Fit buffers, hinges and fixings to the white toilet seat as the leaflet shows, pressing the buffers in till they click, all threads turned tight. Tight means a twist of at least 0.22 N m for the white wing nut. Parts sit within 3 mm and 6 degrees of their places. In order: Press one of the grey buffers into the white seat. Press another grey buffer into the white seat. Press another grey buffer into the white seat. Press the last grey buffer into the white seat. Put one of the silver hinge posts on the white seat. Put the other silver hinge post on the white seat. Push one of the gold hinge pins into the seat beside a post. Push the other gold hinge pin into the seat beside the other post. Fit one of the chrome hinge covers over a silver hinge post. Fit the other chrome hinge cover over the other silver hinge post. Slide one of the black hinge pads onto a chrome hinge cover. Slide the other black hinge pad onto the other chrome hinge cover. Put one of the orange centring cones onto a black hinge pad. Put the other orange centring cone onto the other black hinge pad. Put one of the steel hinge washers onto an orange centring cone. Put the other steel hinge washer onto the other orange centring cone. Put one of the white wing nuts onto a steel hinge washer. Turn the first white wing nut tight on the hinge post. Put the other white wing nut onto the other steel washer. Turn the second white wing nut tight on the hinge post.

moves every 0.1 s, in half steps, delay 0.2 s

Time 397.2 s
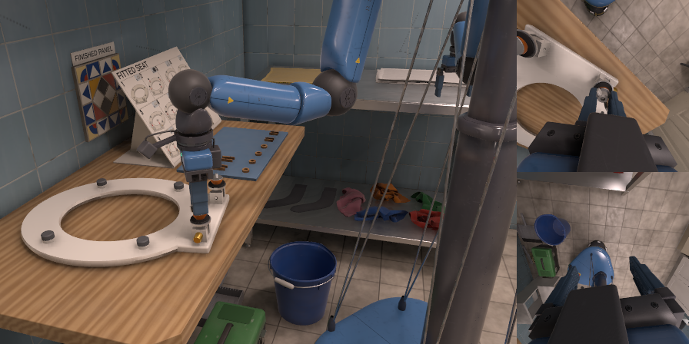C525 R661605616500600500600500499094e640564542 L466609437500600500525501403016e535562476

hold
hold
hold
L500500500500508500500
L500500500500544500500
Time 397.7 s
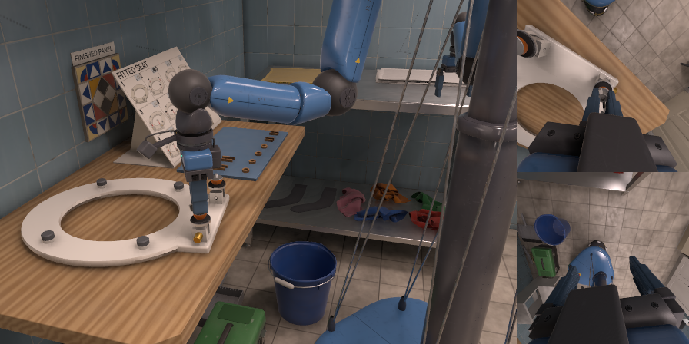C525 R661605616500600500600500499094e640564542 L466609437499600500525500403016e535562476

L501500502500582500500
L501500502500598500500
L500500500500600500500
L500500500500600500500
L500500500500600500500
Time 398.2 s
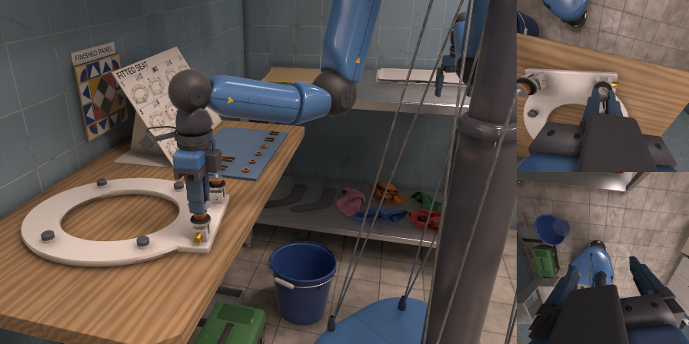C525 R661605616500600500600500499094e640564542 L466609437500600500455500410016e535562476

L501498502500600500500
L501498502500600500500
L499498503501602502500
L499498503501600502500
L499498503500600500500
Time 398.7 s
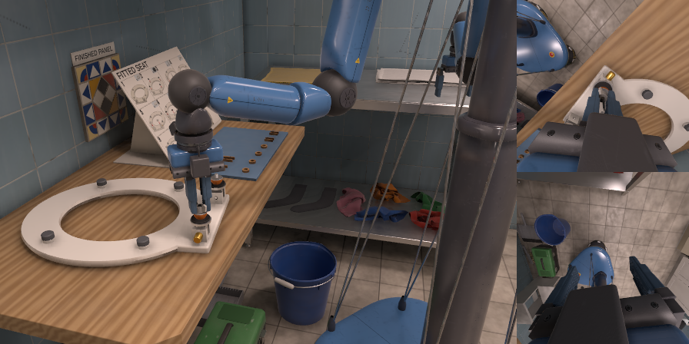C525 R661605616500600500600500499094e640564542 L466609437500600500401500486016e535563476

L499498503502602499500
L499498503502602499500
L500498500503600501500
L501498502501600502500
L499498503501600502500
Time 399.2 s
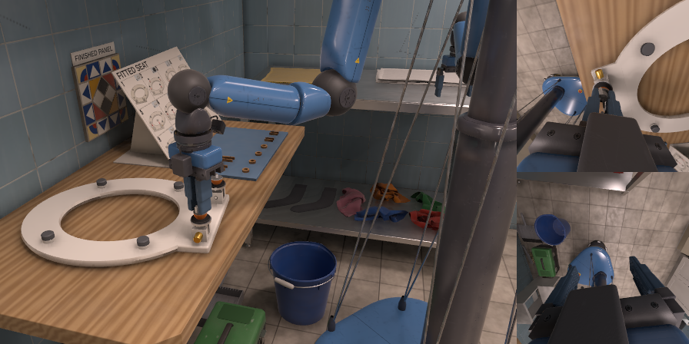C525 R661605616500600500600500499094e640564542 L466609437500600500440500580016e535562476

L499498503500602500500
L499498503500598500500
L499498503500576500500
L499498503500552500500
L501498502502530499500
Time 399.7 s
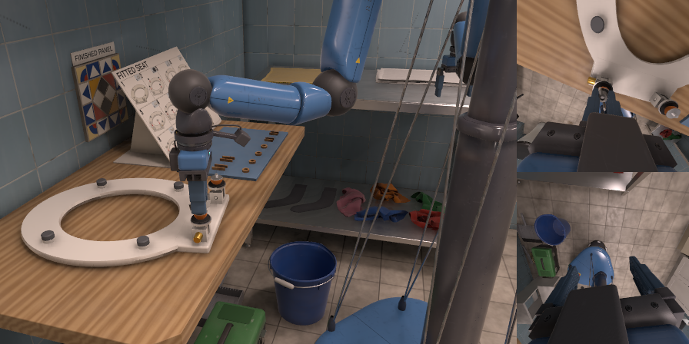C525 R661605616500600500600500499094e640564542 L466609437500600500512500599016e535562476

hold
hold
L501498502500504500536
hold
hold
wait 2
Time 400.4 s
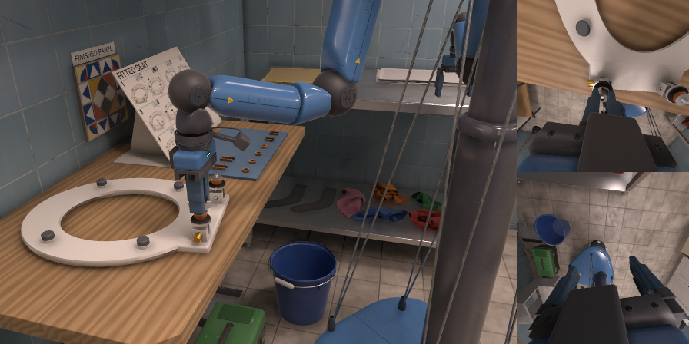C525 R661605616500600500600500499094e640564542 L466609437500600500524500597021e535562476

L500500500
hold
hold
hold
hold
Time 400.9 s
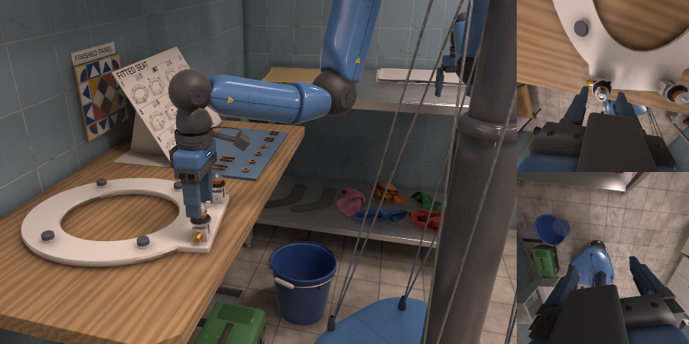C525 R661605616500600500600500499094e640564542 L466609437500600500525500597052e535562476

L499476504500498500482
L498456513500496500500
L494468549500486500500
L489488584500476500500
L489500601500472500500
L488506606500470500500
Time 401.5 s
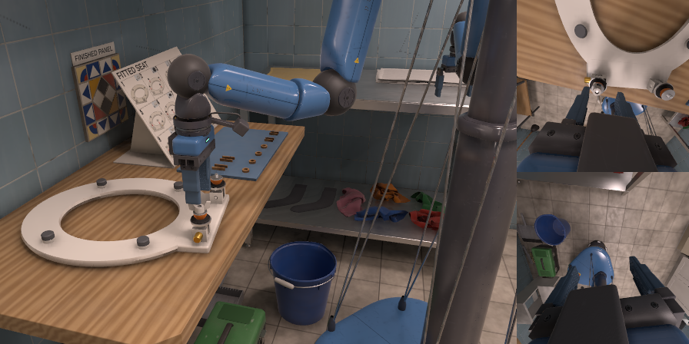C525 R661605616500600500600500499094e640564542 L465603448500600500515500599034e536563479

L489510608502468499500
L486510606503470501500
L486512605503470501500
L488514606502470499500
L488516606502470499500
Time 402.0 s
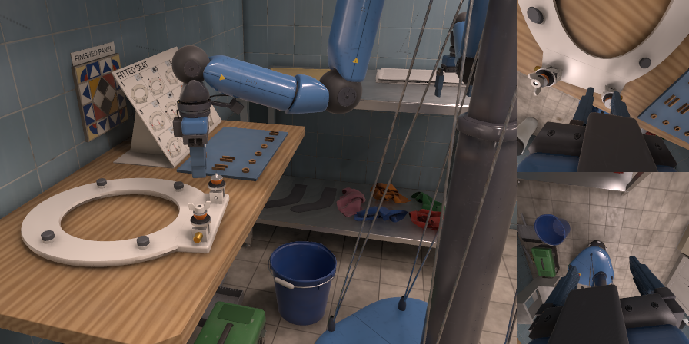C525 R661605617500600500600500499094e640564542 L461605477500600500486500599034e539564484

L488516606501470502500
L488518606501470502500
L486518606502470499500
L486518605502470499500
L486518605503468501500
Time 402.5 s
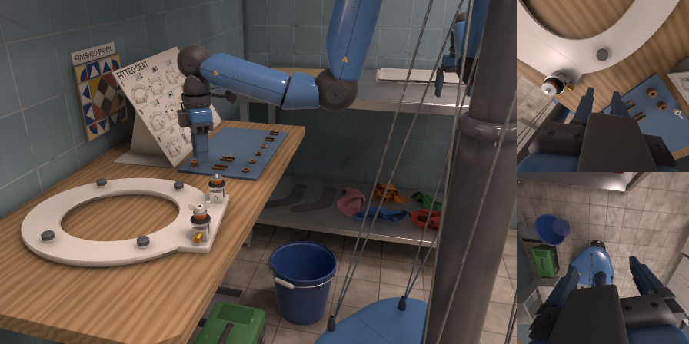C525 R661605617500600500600500499094e640564542 L459609504500600499461501592034e536563489

L486518605503468501500
L486518606502470499500
L486518606502470499500
L486518605501470502500
L488516599501472502500
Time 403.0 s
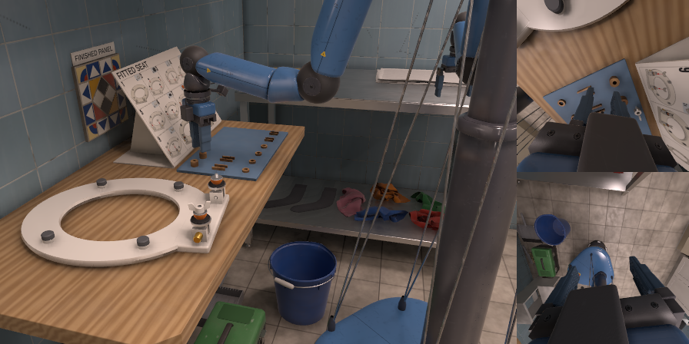C525 R661605616500600500600500499094e640564542 L456614533500600500435500576034e526560499

L489514591502474499500
L491510567502482499500
L493506541503488501500
L496502520
L499500509500498500500
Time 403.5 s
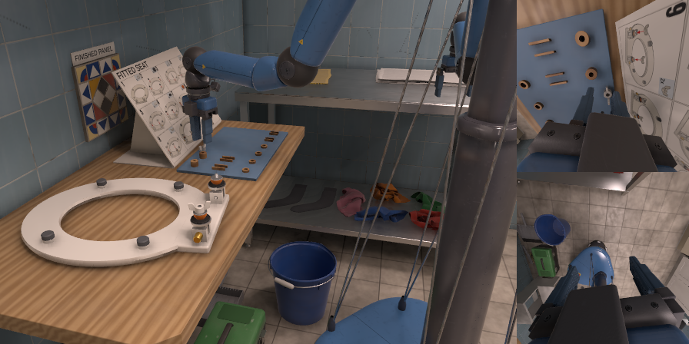C525 R661605617500600500600500499094e640564542 L453619557500600500420500560034e518554510

hold
hold
hold
hold
hold
L499518498500498500500
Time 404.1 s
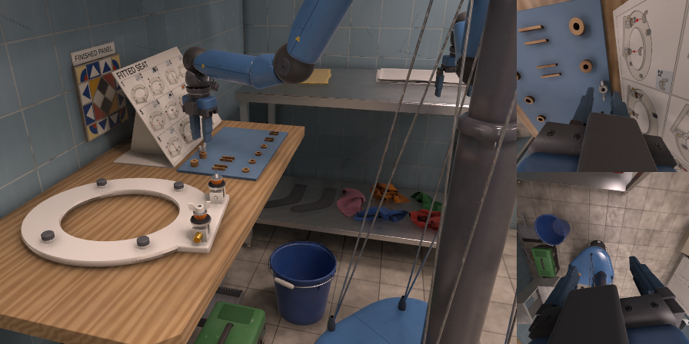C525 R661605617500600500600500499094e640564542 L453619559500600500419500558034e517554511

L499536498500496500500
L500536500
L498526501
L500514500
hold
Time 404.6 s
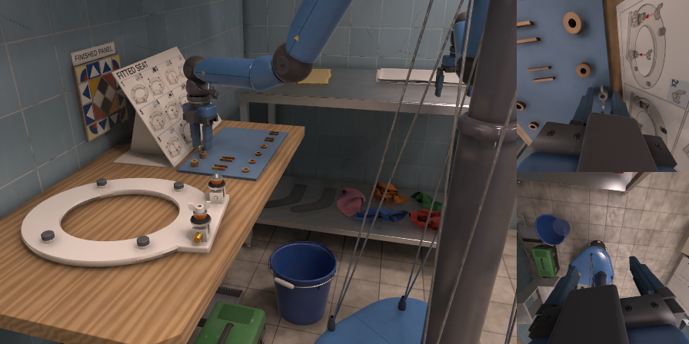C525 R661605617500600500600500499094e640564542 L453626559500600500418500557034e516553512

hold
L500498500500500500466
hold
L500500500
hold
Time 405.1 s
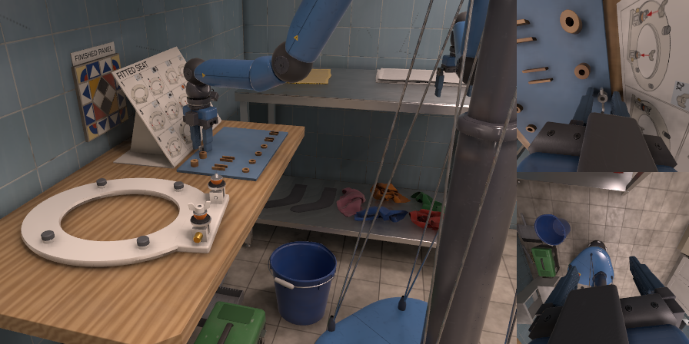C525 R661605616500600500600500499094e640564542 L453626559500600500418500557027e516553512

hold
hold
L501496497
L502480493500498500500
L502462487500496500500
L507462470500484500500
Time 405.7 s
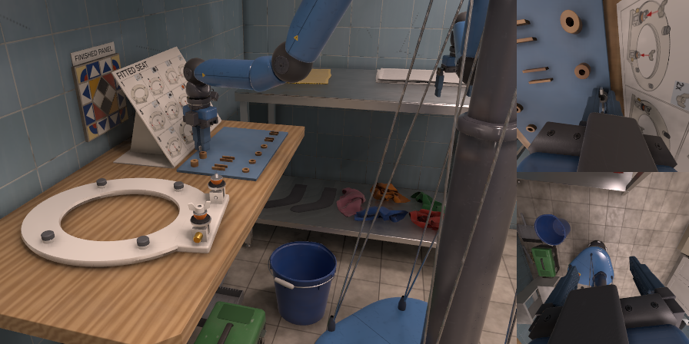C525 R661605617500600500600500499094e640564542 L453626558500600500417500556016e517553511

L513472451500472500500
L515480440500466500500
L515482433500466500500
L515484433500466500500
L515484433499464498500
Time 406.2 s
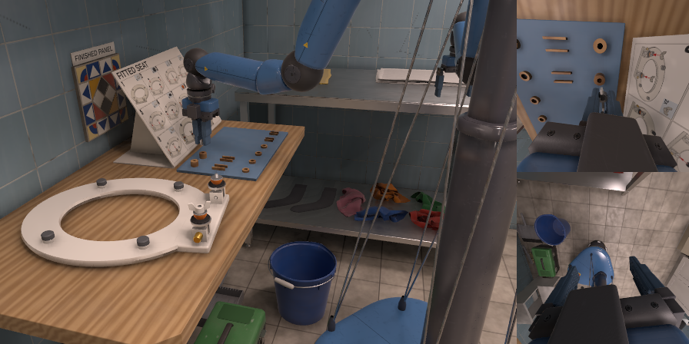C525 R661605617500600500600500499094e640564542 L455617546500600500407499537016e524559502

L515484433499464498500
L515484433500466500500
L515484433498466501500
L515484433498466501500
L517486433500466500500
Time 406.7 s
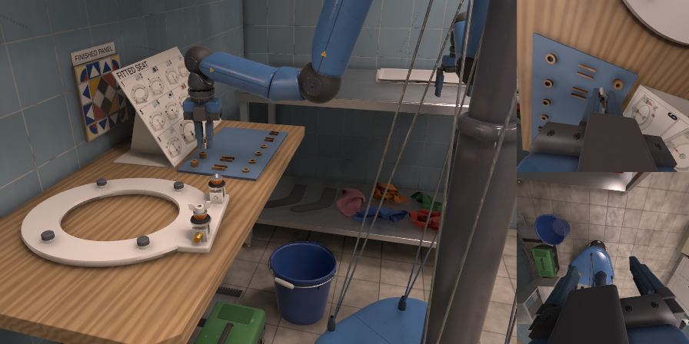C525 R661605617500600500600500499094e640564542 L459613528500600501400500504016e533562494

L515486433499464498500
L515486433499464498500
L515486433500466500500
L515486433498466501500
L515488433498466501500
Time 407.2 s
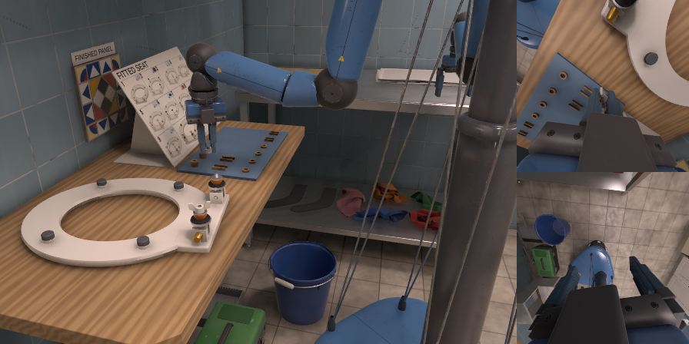C525 R661605617500600500600500499094e640564542 L463609509500600501405500470016e541564488

L515488433500466500500
L515488433499466498500
L515490433497466499500
L516494435498466501500
L513498440500468500500
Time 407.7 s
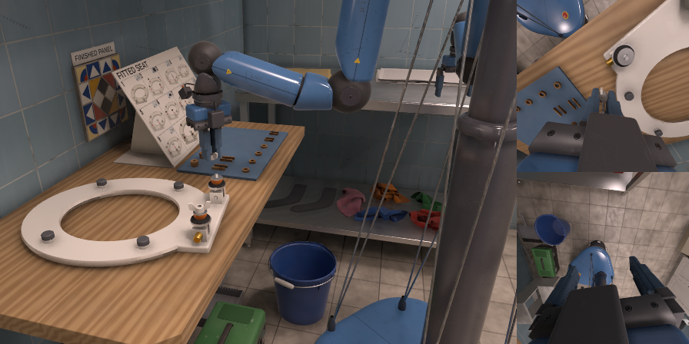C525 R661605616500600500600500499094e640564542 L468605488500600500422500437016e546564486

L511502447500472500500
L510504461500480500500
L505504477498488501500
L503502490497494499500
L501500496
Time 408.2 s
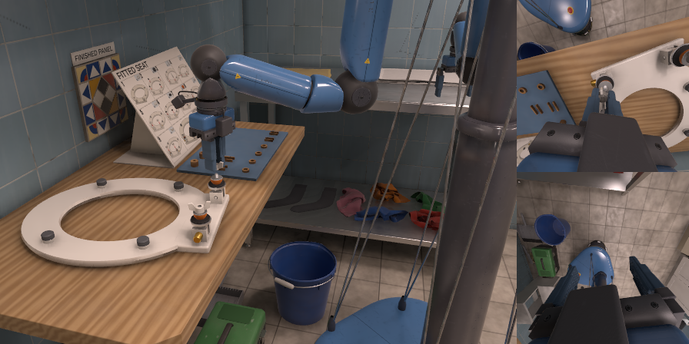C525 R661605616500600500600500499094e640564542 L471605476499600501438500422016e548564485

L499500498500500500500
hold
hold
hold
hold
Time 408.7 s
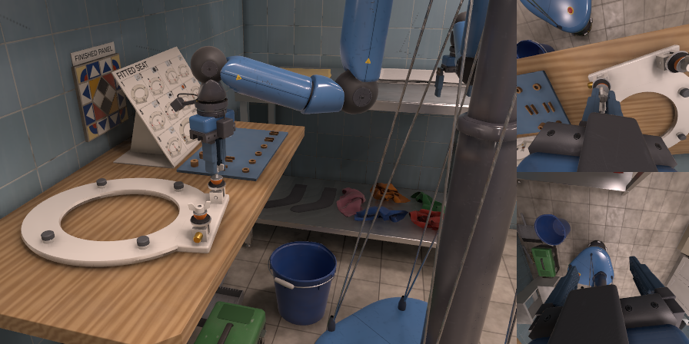C525 R661605616500600500600500499094e640564542 L471606475500600500439500421016e548564485

L503502501
L503506503
L503508501
L500508500
L500508500
L500506500
